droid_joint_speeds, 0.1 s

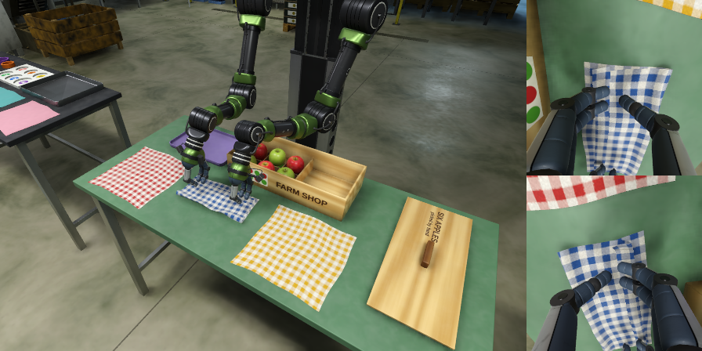R joints -13 20 87 -11 -69 -164, 645 -116 30, -1 0 -100, -100 5 1, 9, tips 0 -12 144, 12 13 145, -12 14 145. L joints -18 20 88 -15 -70 -158, 630 71 31, 0 0 -100, 100 6 0, 13, tips 0 15 145, 12 -15 146, -12 -15 146. Torso joints 637. Base. Camera 1244 546 772, -65 -41 -64, -53 85 0

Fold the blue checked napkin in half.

[0.00, 0.00, -0.08, -0.01, 0.08, 0.02, 0.98, 0.000, 0.079, -0.027, 0.000, -0.051, -0.025, 0.000, -0.061, -0.034, -0.01, -0.01, -0.05, -0.01, 0.05, 0.02, 0.95, 0.000, 0.056, 0.024, 0.000, -0.031, 0.012, 0.000, -0.043, 0.012, 0.000, 0.000, 0.000, 0.00]
